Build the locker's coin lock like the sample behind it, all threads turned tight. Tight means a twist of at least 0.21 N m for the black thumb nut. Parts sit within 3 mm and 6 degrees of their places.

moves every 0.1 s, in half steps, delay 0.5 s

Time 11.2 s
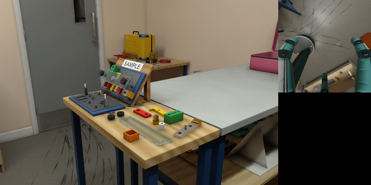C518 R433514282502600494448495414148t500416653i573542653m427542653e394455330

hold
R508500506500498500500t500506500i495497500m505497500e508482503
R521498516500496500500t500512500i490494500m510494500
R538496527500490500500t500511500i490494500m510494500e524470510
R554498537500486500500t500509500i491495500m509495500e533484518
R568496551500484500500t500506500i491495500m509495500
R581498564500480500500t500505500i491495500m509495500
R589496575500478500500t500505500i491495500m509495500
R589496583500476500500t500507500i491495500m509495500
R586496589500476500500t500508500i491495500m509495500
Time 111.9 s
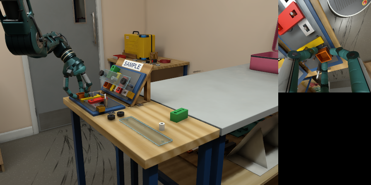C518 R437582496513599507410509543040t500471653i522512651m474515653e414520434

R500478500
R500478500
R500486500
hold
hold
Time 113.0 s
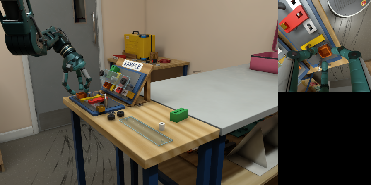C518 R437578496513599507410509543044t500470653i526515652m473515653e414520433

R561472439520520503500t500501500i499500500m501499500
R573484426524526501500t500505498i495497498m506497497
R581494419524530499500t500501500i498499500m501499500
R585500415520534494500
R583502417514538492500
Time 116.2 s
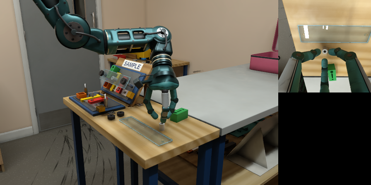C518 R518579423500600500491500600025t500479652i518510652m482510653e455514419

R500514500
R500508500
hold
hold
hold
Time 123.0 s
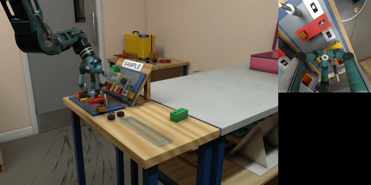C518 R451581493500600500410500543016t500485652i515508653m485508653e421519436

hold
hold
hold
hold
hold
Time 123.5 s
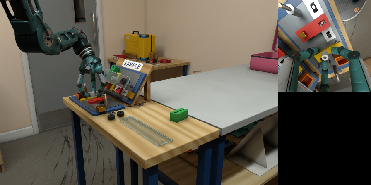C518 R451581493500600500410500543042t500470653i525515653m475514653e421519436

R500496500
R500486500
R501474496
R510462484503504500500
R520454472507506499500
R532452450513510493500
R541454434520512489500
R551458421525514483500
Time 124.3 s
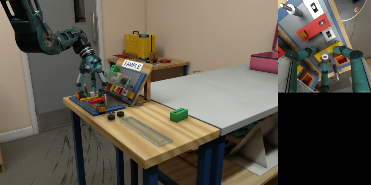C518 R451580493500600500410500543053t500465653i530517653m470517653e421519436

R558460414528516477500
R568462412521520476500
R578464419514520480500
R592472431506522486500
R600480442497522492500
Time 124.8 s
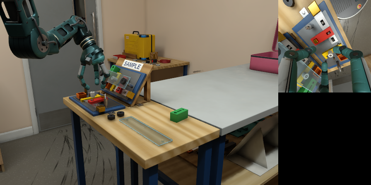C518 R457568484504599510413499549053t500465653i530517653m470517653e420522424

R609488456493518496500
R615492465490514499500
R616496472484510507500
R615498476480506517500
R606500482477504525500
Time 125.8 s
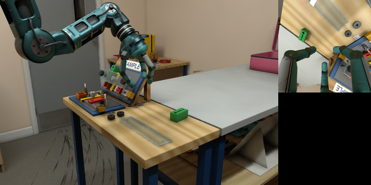C518 R506557452522597511430508571053t500465653i530517653m470517653e432522419

R547506490493502513500
R540508491493502507500
R528510494497502503500
R518510496500502500500
hold
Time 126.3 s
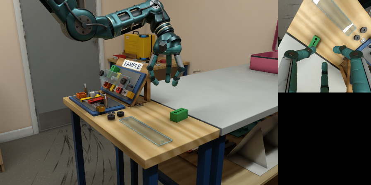C518 R525557448496600493430502571053t500465653i530517653m470517653e459508431

hold
R500502500
hold
hold
hold
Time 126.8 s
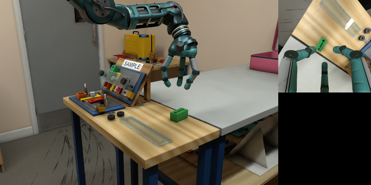C518 R534559446488599489431500572053t500465653i530517653m470517653e470497434

R499510501e500510500
R499526501e500526500
R499542499e501538501
R500550500e501540501
R500548500e501540501
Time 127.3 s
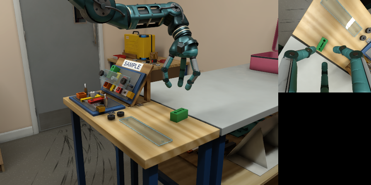C518 R535560446489599489431500572053t500465653i530517653m470517653e471497434

R500540500e501540501
R500536500e501538501
R500534500e501538501
R500524500e500538500
Re500522500
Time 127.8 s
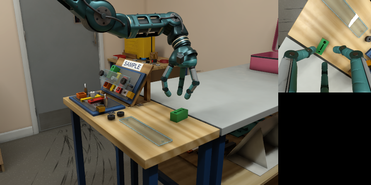C518 R534569446489599489431500572053t500465653i530517653m470517653e471504434

R500500500
hold
hold
hold
R500508500
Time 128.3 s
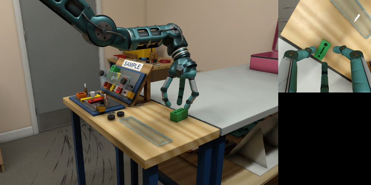C518 R535577446489599489431500572053t500465653i530517653m470517653e471514434

R500516500
R500524500
R499528501
R499526501
R500520500
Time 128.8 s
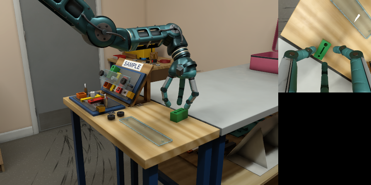C518 R535577446489599489431500572053t500465653i530517653m470517653e470515434

R500514500
R500510500500502500500
hold
hold
hold
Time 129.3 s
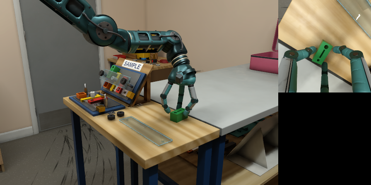C518 R534583446489599489431500572053t500465653i530517653m470517653e471514435

R500502500t500503500i497498500m503498500
Rt500509500i495497500m507496500
Rt500507500m504497500
Rt500505500i495497500m505497500
Rt500500499i495497500m500500499
Rt500502499i498499499m502499499
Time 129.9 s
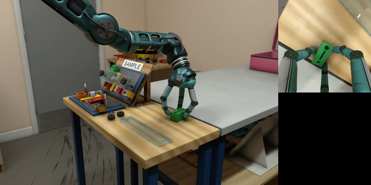C518 R534585446489599489432500573053t500465653i530517653m470517653e472513435

Rt500506498i495497498m506497498
Rt500510497i493496496m509494497
R500498500
R500486500i493496497m507496497
R499476501i495496498m505496498
R496470504503500492500m505496498
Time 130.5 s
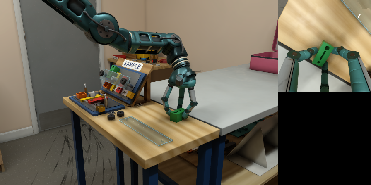C518 R534585446489599489432500573042t500470653i524514653m475515652e472512435

R490470510508500483500
R484476516514500475500i496496498m505496498
R479480521518500470500i496496498m504495498
R466484540521500470500i496496498m504495498
R456486558518500476500i496495498m504495498
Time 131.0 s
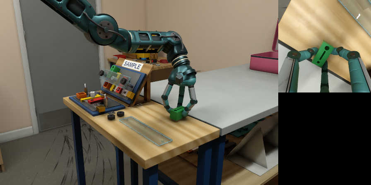C518 R534584446489599489432500573038t500471653i523513651m478513652e471513435

R455490565506500494500i496495499m504495498
R462494564493500516500i496495499m504495498
R475500551483500528500i496495498m504494498
R484502535480500531500i496495498m504494498
R487502524482500527500i497495498m503494498
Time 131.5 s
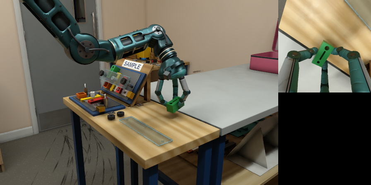C518 R530577452511599503432505573038t500471653i523513651m477513652e456528430

R487504518487500521500i497495498m503494498
R490508513493500513500i497495498m503494498
R493508510496498507500i497495498m503494498
R497506506i497495499m503494498
Ri498495499m503494498
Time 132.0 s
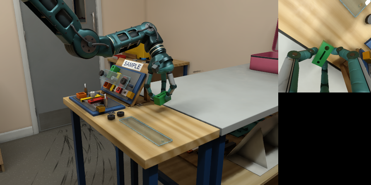C518 R521576465502600498432503573038t500471653i523513652m477513652e458522440

Ri498495499m503494498
Ri498494498m503494498
R499498499i498494498m503494498
R499490499i498494499m503494499e499494499
R500474500i498494499m503494499e500476500
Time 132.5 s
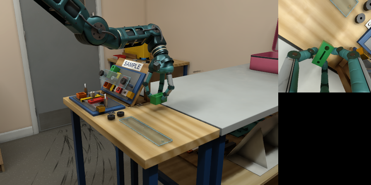C518 R518578469488599489431500573038t500471653i523513652m477513652e463514446

R500458500i498494499m503494498e500462500
R500446500i498494498m503494498e500456500
R499446499i498494498m503494498e499458499
R500452500i498494498m503494498e500458500
R500462500i498494499m503494498e500458500
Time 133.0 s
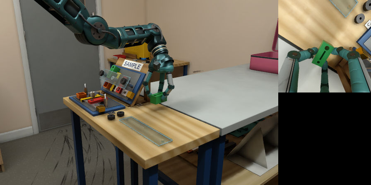C518 R518576469488599489431500573038t500471653i523513652m477513652e463514446

R500470500i498494499m503494498e501456501
R500482500i498494499m503494498e501468501
Ri498494499m503494498
Ri498494499m503494499
Ri498494498m503494498
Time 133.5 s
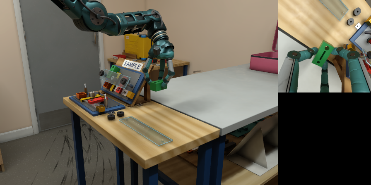C518 R518563469488599489431500573038t500471653i523513652m477513652e463504446

Ri498494498m503494498
Ri498494498m503494498
Rt500510497i498494499m503494498 B494500500
Ri498494499m503494498 B480500500
Ri498494499m503494498 B464500500
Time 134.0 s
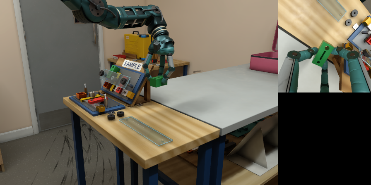C518 R519560469488599489431500573038t500471653i523513652m477513652e463497446

Ri498494498m503494498 B452500500
Ri498494498m503494498 B445500500
Ri498494498m503494498 B443500500
Ri498494499m503494499 B448500500
Ri498494499m503494499 B458500499
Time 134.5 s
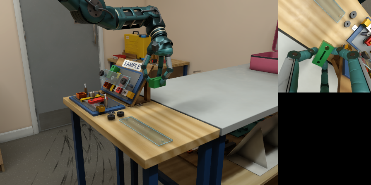C518 R517561468488599489431500573038t500471653i523513652m477513652e460497444

Ri498494499m503494498 B473500499
Ri498494499m503494498 B488500500
Ri498494499m503494498
Ri498494498m503494498
Ri498494498m503494498
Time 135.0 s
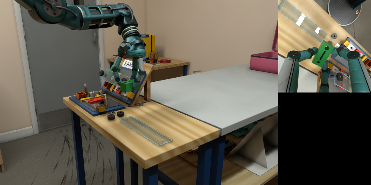C518 R490560451489599489431500573038t500471653i523513652m477513652e437497429

Ri498494498m503494498
Ri498494499m503494498
Ri498494499m503494498
Ri498494499m503494498
Ri498494498m503494498
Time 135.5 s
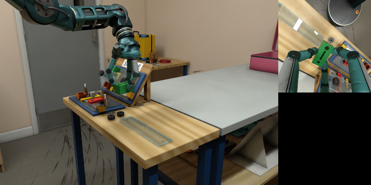C518 R487561449488599489431500573038t500471653i523513652m477513652e431497425

Ri498494498m503494498
Ri498494498m503494498
R500492500i498494499m503494498
R501482501501504499500i498494499m503494498
R503482508504510493500i498494499m503494498
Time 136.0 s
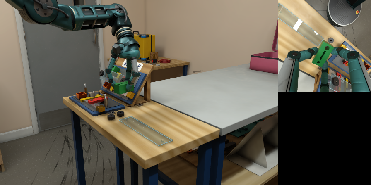C518 R487560448488599489431500573038t500471653i523513652m477513652e431497425

R499492521507518487500i498494498m503494498
R490502530510528482500i498494498m503494498
R483506534514540477500i498494498m503494498
R477508531521550476500i498494499m503494499
R475508528525554477500i498494499m503494498
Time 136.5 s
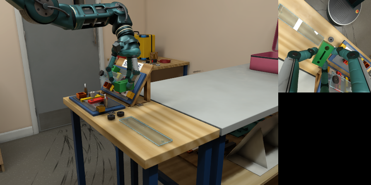C518 R487558449489599490433500574038t500471653i523513652m477513652e431497425

R475506525528556477500i498494499m503494498
R477506525534554477500i498494499m503494498
R477508525540552480500i498494498m503494498
R476510524542550483500i498494498m503494498
R476508524542550489500i498494498m503494498
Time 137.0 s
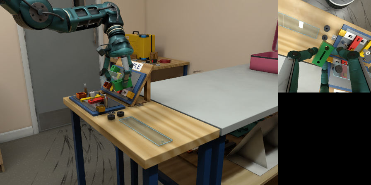C518 R484559457507600504461499592038t500471653i523513652m477513652e426501426

R476508527544550496500i498494499m503494499
R476508530542552506500i498494499m503494499
R476510530538554516500i498494499m503494498
R476508533533554524500i498494499m503494498
R475508531530552530500i498494499m503494498
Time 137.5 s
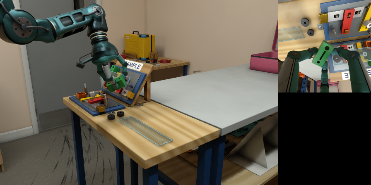C518 R478561464532591527505470595038t500471653i523513652m477513652e416510419

R476508533525552534500i498494498m503494498
R476508533518554538500i498494498m503494498
R479506533509554540500i498494498m503494498
R479506533501552541500i498494499m503494498
R479506533500554540500i498494499m503494498
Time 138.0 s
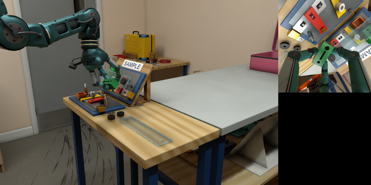C518 R472563473540583539551445566038t500471653i523513652m477513652e412514415

R476506533500556537500i498494499m503494498
R476506533503558531500i498494498m503494498
R475506534506562528500i498494498m503494498
R473508533504564524500i498494498m503494498
R475510531501564521500i498494499m503494498
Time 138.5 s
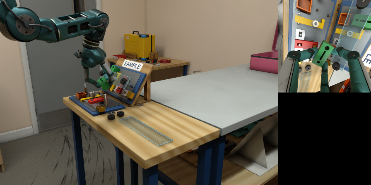C518 R465565481527591531590465525038t500471653i523513652m477513652e418509420

R476512530501562518500i498494499m503494498
R477510531500558517500i498494499m503494498
R480510528499554513500i498494498m503494498
R480510525499548510500i498494498m503494498
R480514523499540507500i498494498m503494498
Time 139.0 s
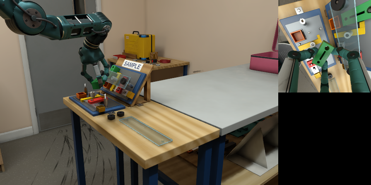C518 R459567490517596521595490471038t500471653i523513652m477513652e421505425

R482514524499532504500i498494499m503494499
R483516523499524501500i498494499m503494498
R486520520500516500500i498494499m503494498
R490520513500508500500i498494499m503494498
R494514506i498494498m503494498
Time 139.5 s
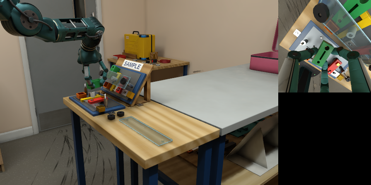C518 R453571498512598512570500429038t500471653i523513652m477513652e417505427

R499506501500500500500i498494498m503494498
Ri498494498m503494498
Ri498494499m503494499
Ri498494499m503494498
Ri498494499m503494498
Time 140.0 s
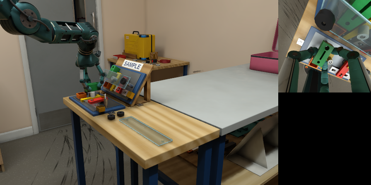C518 R449576502513599509557500418038t500471653i523513652m477513652e415505430

Ri498494499m503494498
Ri498494498m503494498
R500500500i498494498m503494498
R504502501503500500500i498494498m503494498
R507504501i498494499m503494499
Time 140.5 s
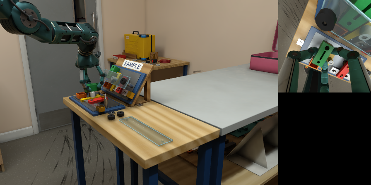C518 R449576502513599509557500418038t500471653i523513652m477513652e415504430

R507506501i498494499m503494498
R504506501i498494499m503494498
R501506501i498494499m503494498
R500506500i498494498m503494498
R500508500i498494498m503494498
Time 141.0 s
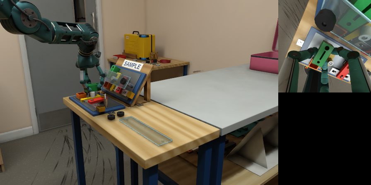C518 R450576503513599510557501418038t500471653i523513652m477513652e415504430

R500510500i498494498m503494498
R500514500i498494499m503494499
R500514500501500499500i498494499m503494498
R500512500i498494499m503494498
R500508500i498494499m503494498
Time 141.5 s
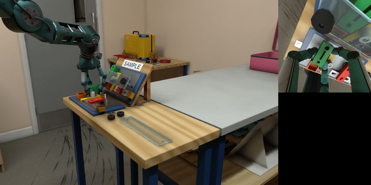C518 R451578503513599510557501418038t500471653i523513652m477513652e416503431

Ri498494498m503494498
Ri498494498m503494498
Ri498494498m503494498
Ri498494499m503494499
Rt500505498i499497499m501497499
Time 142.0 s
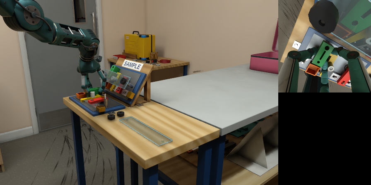C518 R450582503513599510557501418038t500471653i523513652m477513652e417502432

Rt500499500i499500500m501500500
Ri501500500m499500500
Rt500499500i502501500m498501500
Rt500499500i502501500m498501500
Rt500498500i503502500m497502500
Rt500496499i505503500m495503500
Rt500497499
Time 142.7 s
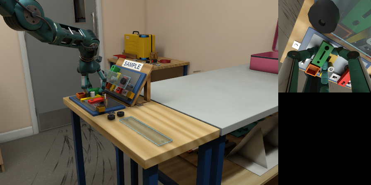C518 R451582503513599510557501418039t500469653i523513652m477513652e417502432

hold
hold
Rt500501500
R500498500
R500492500
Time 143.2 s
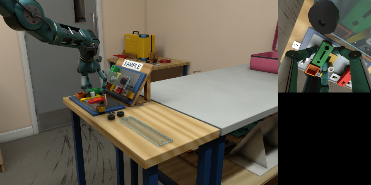C518 R451582503513599511557501418049t500466653i528516652m473516652e417502432

R500482500
R500466497
R500450497
R511444480
R531452449
R548466418
R557482404
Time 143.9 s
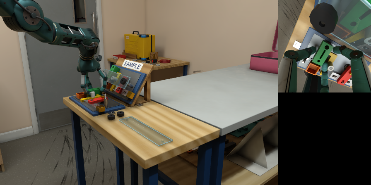C518 R451580503513599511557501418051t500466652i530517652m471517652e416503431

R558492402
R555498408499500501500
R545500426
R531500449
R518500470
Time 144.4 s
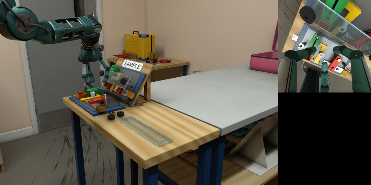C518 R456568493513599511558501418051t500466652i530517652m471517652e416509422

hold
hold
hold
hold
Rt500499500
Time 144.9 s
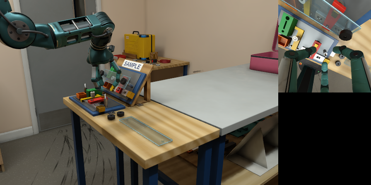C518 R469567472512599511558502418051t500466652i530517652m471517652e419512412

Rt500492502i506504502m493504502
Rt500476505i520512505m480512505
Rt500465503i534520502m466520502
Rt500461498i536521498m464521498
hold
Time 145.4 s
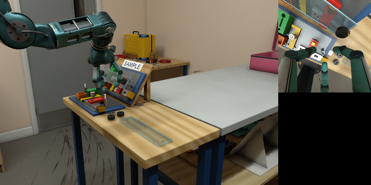C518 R469567471513599510557501418051t500466652i530517652m471517652e419512411

Rt500484496
hold
hold
Rt500501500
Rt500505501i499500500m501499500
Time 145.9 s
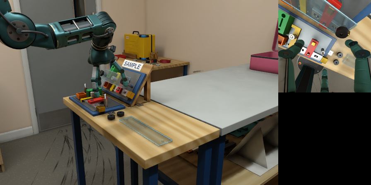C518 R469567471513599510557501418135t500425655i566538655m434538655e419512411

R501498499t500513500i494497499m506497499
R501494496t500512500i490494499m510494499
R506490492501502499500t500509499i491495499m509495499
R508492486t500506500i490494500m510494500
R511496477503500497500t500505500i489494500m511494500
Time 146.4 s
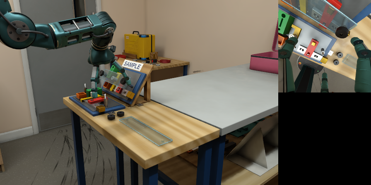C518 R469567471513599510557501418148t500416652i572542653m427542653e419512411

R516500473504498496500t500505500i489494500m511494500
R516502470504496493500t500506500i490494500m510494500
R518502467506494489500t500507500i489494500m511494500
R520504463506490486500t500508500i489494500m511494500
R523506460504486487500t500508500i489494498m510494498
